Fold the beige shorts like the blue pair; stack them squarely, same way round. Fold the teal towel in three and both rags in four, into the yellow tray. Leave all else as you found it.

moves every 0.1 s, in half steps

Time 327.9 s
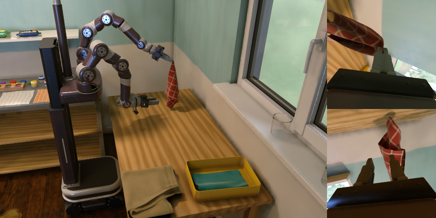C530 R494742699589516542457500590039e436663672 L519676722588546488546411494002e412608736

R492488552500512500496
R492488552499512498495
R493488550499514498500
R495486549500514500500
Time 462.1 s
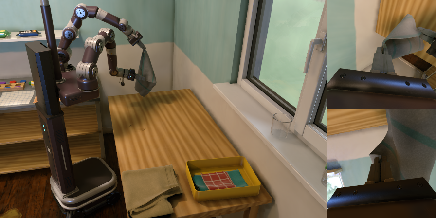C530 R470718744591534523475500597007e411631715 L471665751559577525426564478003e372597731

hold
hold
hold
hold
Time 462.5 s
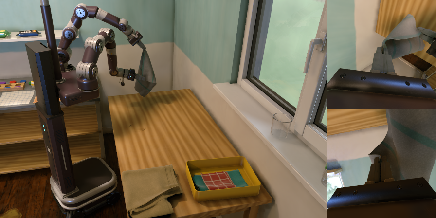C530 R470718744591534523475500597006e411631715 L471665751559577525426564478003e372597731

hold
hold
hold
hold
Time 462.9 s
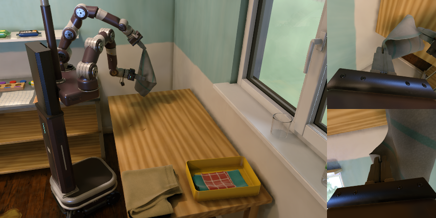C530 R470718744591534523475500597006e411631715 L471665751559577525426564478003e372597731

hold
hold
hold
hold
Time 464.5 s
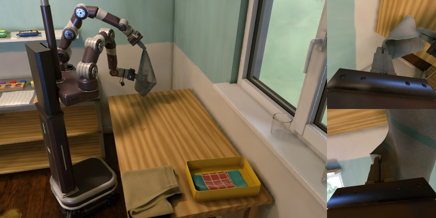C530 R470718744591534523475500597007e411631715 L471665751559577525426564478003e372597731

hold
hold
hold
hold
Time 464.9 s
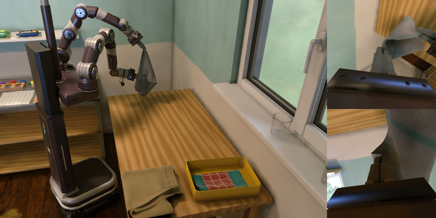C530 R470718744591534523475500597007e411631715 L471665751559577525426564478003e372597731

hold
hold
hold
hold
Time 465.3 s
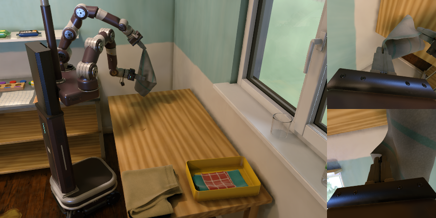C530 R470718744591534523475500597007e411631715 L471665751559577525426564478003e372597731

hold
hold
hold
hold
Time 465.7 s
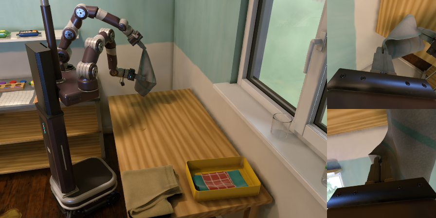C530 R470718744591535523475500597007e411631715 L471665751559577525426564478003e372597731

hold
hold
hold
hold
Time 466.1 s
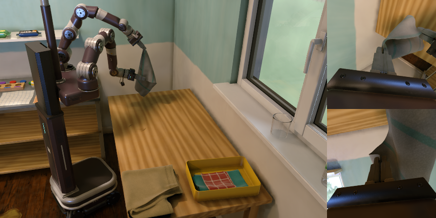C530 R470718744591534523475500597007e411631715 L471665751559577525426564478003e372597731

hold
hold
hold
hold
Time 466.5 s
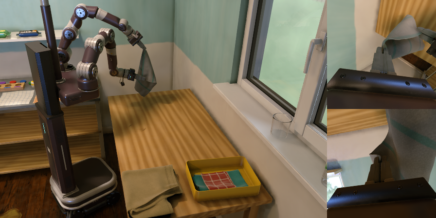C530 R470718744591534523475500597007e411631715 L471665751559577525426564478003e372597731

hold
hold
hold
hold
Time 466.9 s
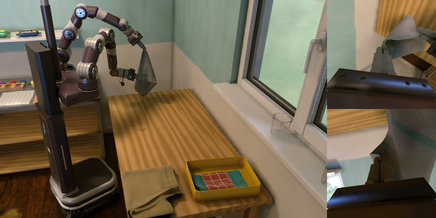C530 R470718744591534523475500597007e411631715 L471665751559577525426564478003e372597731

hold
hold
hold
hold
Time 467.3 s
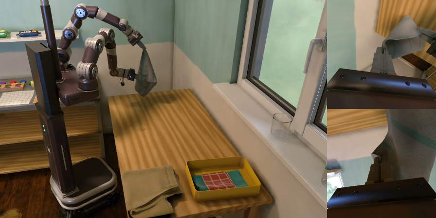C530 R470718744591534523475500597007e411631715 L471665751559577525426564478003e372597731

hold
hold
hold
hold
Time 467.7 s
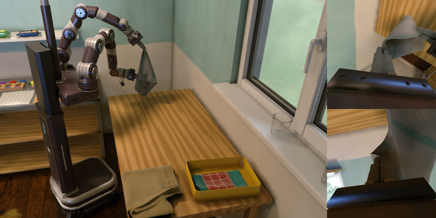C530 R470718744591535523475500597007e411631715 L471665751559577525426564478003e372597731

hold
hold
hold
hold
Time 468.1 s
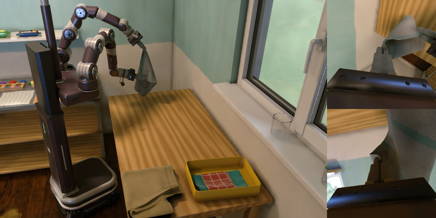C530 R470718744591534523475500597007e411631715 L471665751559577525426564478003e372597731

hold
hold
hold
hold
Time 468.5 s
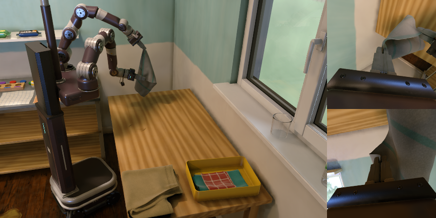C530 R470718744591534523475500597007e411631715 L471665751559577525426564478003e372597731

hold
hold
hold
hold
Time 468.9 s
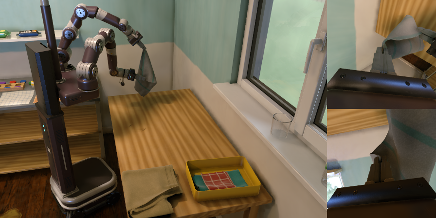C530 R470718744591534523475500597007e411631715 L471665751559577525426564478003e372597731

hold
hold
hold
hold
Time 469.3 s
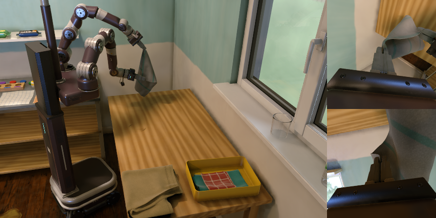C530 R470718744591534523475500597007e411631715 L471665751559577525426564478003e372597731

hold
hold
hold
hold
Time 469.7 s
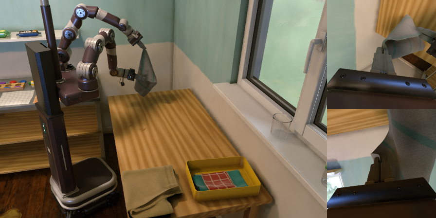C530 R470718744591534523475500597007e411631715 L471665751559577525426564478003e372597731

hold
hold
hold
hold
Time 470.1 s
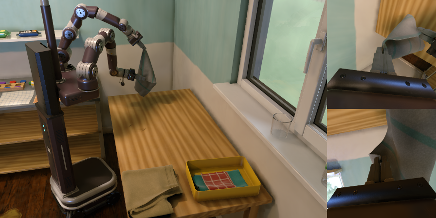C530 R470718744591534523475500597006e411631715 L471665751559577525426564478003e372597731

hold
hold
hold
hold
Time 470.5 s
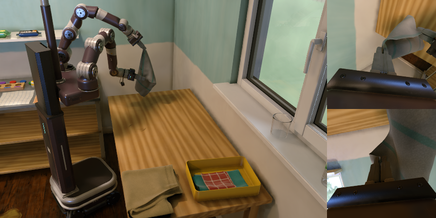C530 R470718744591535523475500597007e411631715 L471665751559577525426564478003e372597731

hold
hold
hold
hold
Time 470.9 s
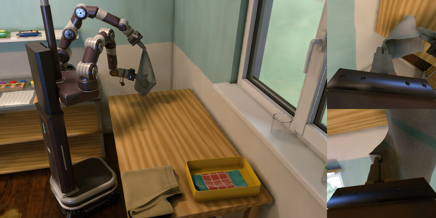C530 R470718744591534523475500597007e411631715 L471665751559577525426564478003e372597731

hold
hold
hold
hold
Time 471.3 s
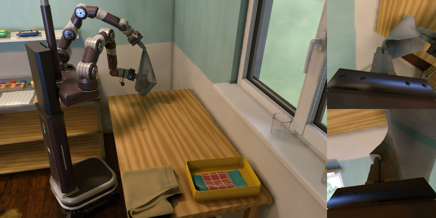C530 R470718744591534523475500597007e411631715 L471665751559577525426564478003e372597731

hold
hold
hold
hold
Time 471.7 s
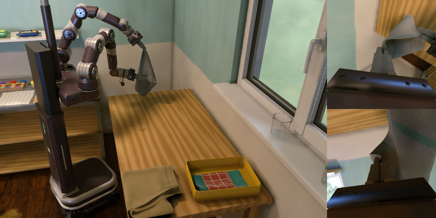C530 R470718744591534523475500597007e411631715 L471665751559577525426564478003e372597731

hold
hold
hold
hold
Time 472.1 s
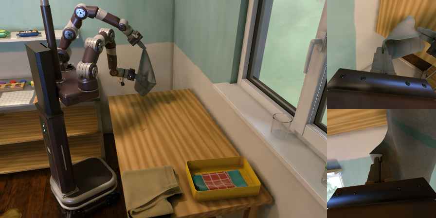C530 R470718744591534523475500597007e411631715 L471665751559577525426564478003e372597731

hold
hold
hold
hold
